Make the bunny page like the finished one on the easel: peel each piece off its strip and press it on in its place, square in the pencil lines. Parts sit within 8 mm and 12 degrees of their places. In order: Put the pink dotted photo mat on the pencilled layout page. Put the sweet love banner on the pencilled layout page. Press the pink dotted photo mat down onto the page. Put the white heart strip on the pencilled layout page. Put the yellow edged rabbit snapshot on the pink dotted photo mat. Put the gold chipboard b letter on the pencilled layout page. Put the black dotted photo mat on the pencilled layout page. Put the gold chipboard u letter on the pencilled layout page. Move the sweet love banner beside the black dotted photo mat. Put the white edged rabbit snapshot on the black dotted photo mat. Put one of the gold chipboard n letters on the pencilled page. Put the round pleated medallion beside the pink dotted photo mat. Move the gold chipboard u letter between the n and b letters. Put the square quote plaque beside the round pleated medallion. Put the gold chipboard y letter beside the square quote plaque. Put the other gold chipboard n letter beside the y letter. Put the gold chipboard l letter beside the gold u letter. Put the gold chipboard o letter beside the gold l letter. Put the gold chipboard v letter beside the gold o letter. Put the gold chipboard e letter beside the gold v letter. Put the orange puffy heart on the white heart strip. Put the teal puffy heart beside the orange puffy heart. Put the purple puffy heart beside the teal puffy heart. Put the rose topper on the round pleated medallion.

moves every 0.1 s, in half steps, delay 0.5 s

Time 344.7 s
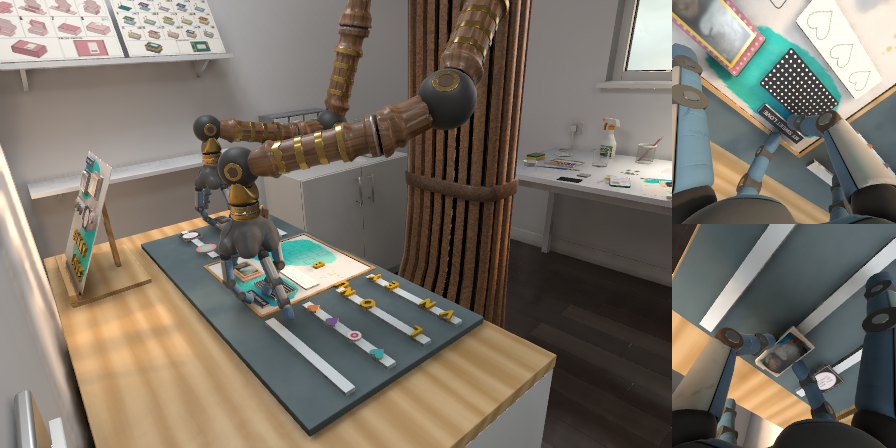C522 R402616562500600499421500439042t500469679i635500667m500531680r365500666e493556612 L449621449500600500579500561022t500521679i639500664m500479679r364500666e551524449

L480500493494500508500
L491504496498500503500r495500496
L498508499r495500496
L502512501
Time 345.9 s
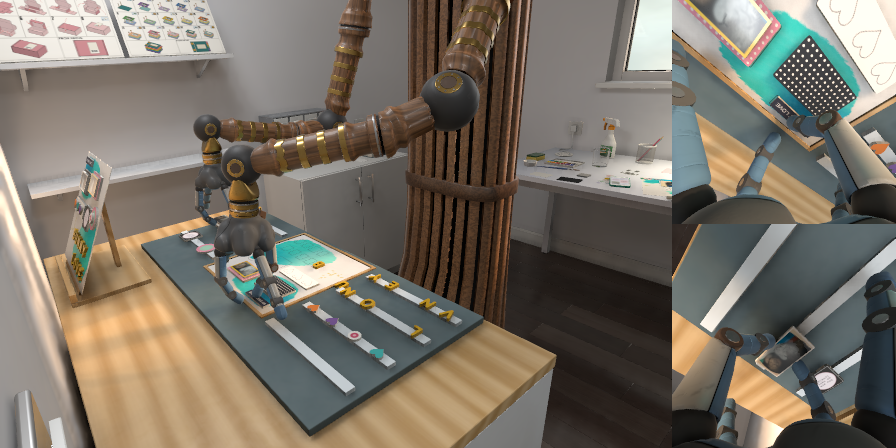C522 R402616562500600499421500439042t500469679i635500667m500530679r365500666e493555612 L445620447492599494579510560019t500519678i646500658m500480679r354500658e552524449

R540480435503502500500 L569458489504500495500t500507500e558504474
R548486421 L591468487504500495500e575512477
R549492416500500500500 L601484484505500494500e583516483
R547498415 L605494485506500492500e583516490
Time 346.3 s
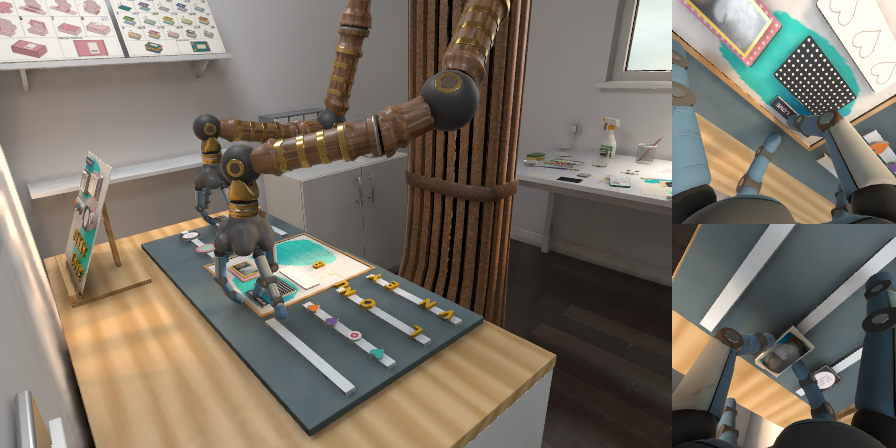C522 R402613560500600499421500439042t500468679i635500667m500530679r366500667e493555611 L445617447492599494579510560023t500522679i646500658m500479679r354500657e553524447

R546500417 L605498485506498492500e582514492
R546498417 L604500486505498494500e582510495
R548498418 L605502487505500494500
R548498418 L607500486
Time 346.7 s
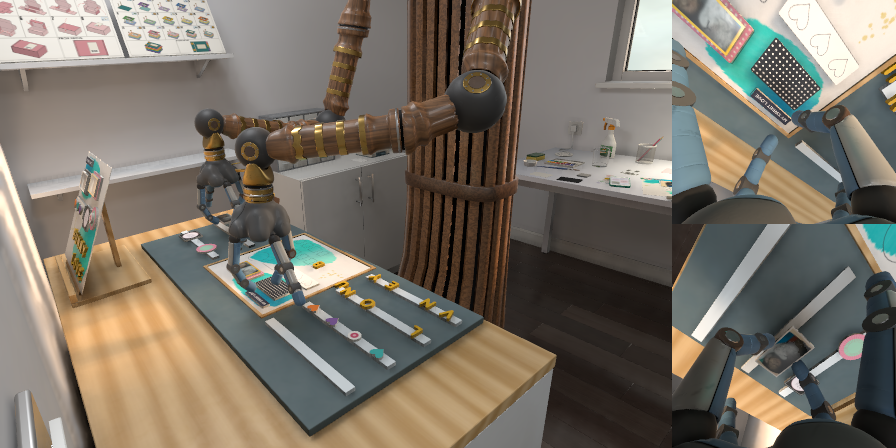C522 R410611546500600501420501439042t500468679i635500667m500530679r366500667e492555608 L460611444494600495579508560037t500529679i646500658m500472679r354500657e570527443

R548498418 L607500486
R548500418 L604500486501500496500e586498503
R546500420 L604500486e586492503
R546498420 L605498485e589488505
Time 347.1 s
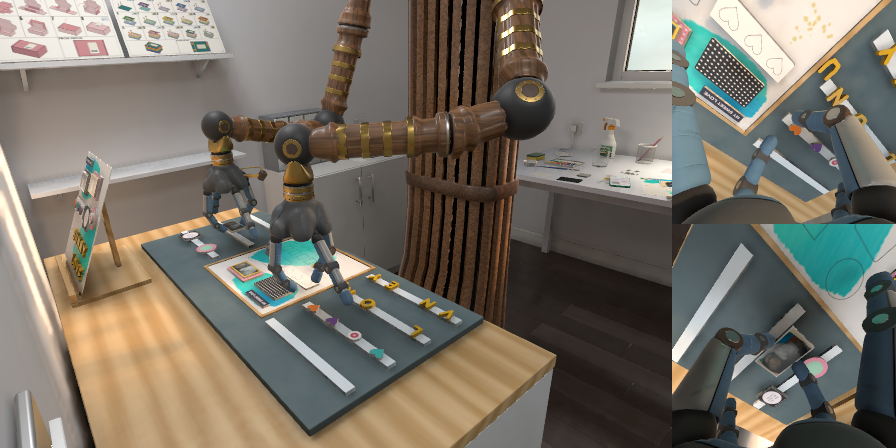C522 R420611527500600501421501439042t500468679i635500667m500530679r366500667e490554603 L482610441497600499579503561037t500529679i646500658m500472679r354500657e590530442

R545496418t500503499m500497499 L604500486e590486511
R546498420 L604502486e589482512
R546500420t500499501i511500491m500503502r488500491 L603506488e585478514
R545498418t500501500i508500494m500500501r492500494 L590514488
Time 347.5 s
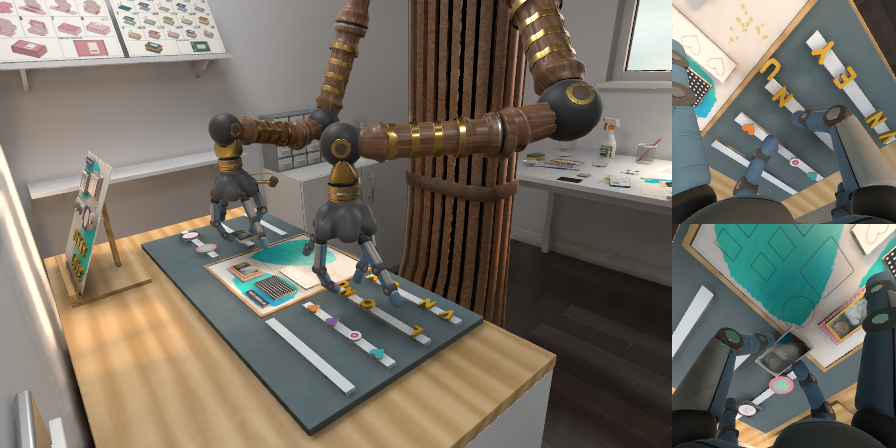C522 R432611507500600501421501439037t500470679i635500667m500527678r366500667e485551596 L507611437499600499579501561037t500529679i646500658m500472679r354500657e612530444

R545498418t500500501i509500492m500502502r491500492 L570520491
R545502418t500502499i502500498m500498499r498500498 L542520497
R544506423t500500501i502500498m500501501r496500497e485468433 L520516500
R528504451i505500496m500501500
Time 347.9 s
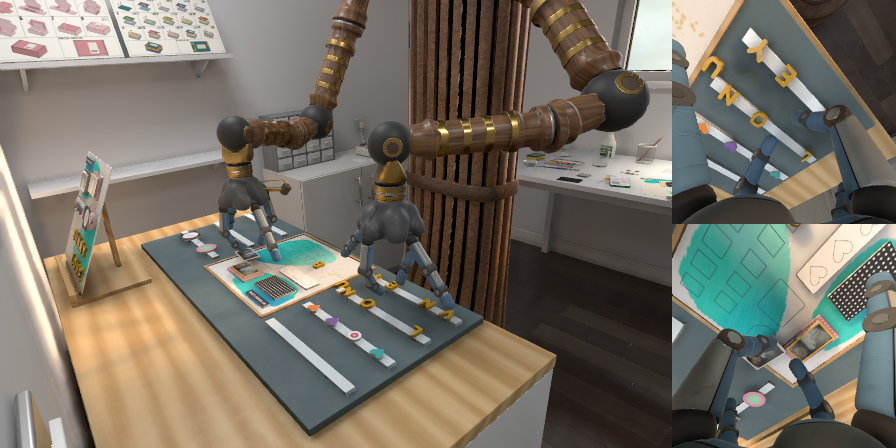C522 R441611491500600501421501439032t500473678i635500667m500525677r366500667e480547585 L527611434499600499579501561037t500529679i646500658m500472679r354500657e633526447

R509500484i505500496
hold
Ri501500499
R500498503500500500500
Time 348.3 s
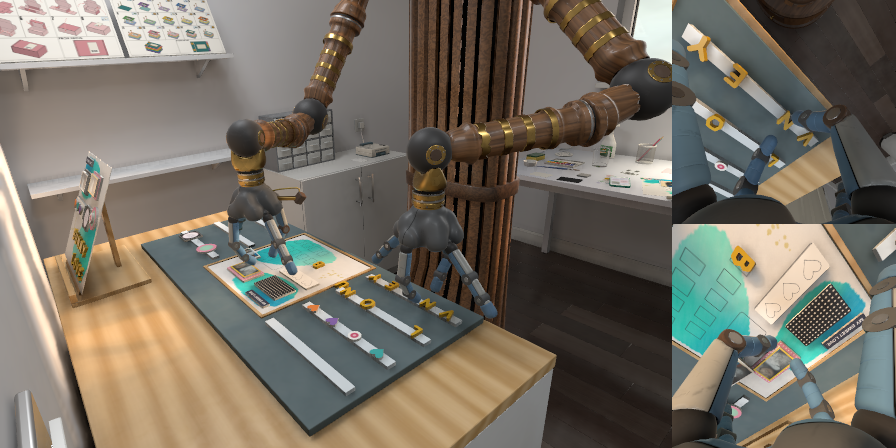C522 R451611472500600501421501439032t500473678i641500662m500526678r356500659e476540571 L540615432500600500579500561037t500529679i646500658m500472679r354500657e641525450

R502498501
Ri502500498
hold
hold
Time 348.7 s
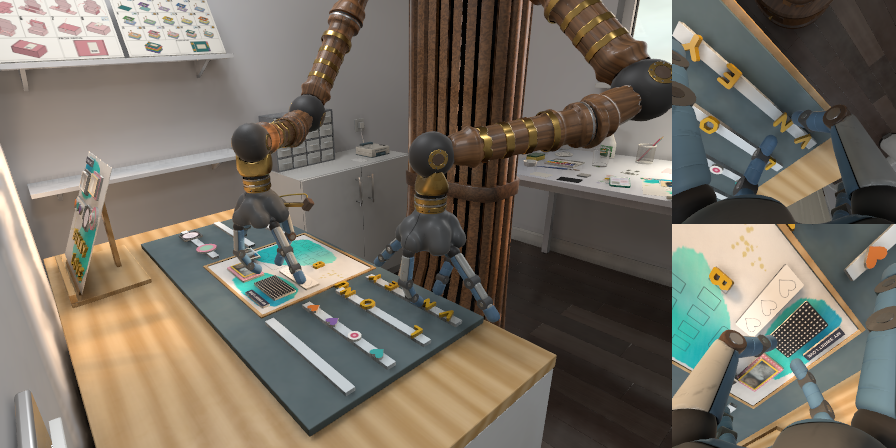C522 R454612468500600500421501439034t500473679i645500659m500527679r354500657e476540570 L540616432500600500579500561037t500529679i646500658m500472679r354500657e641525450

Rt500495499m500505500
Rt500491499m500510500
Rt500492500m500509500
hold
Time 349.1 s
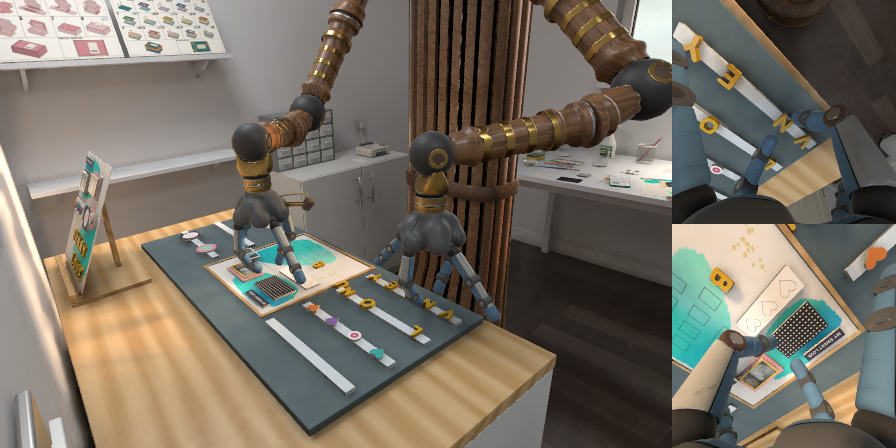C522 R454612467500600501421501439034t500473679i644500659m500527679r354500657e476539569 L540616432500600500579500561037t500529679i646500658m500472679r354500657e641525450

hold
hold
hold
hold
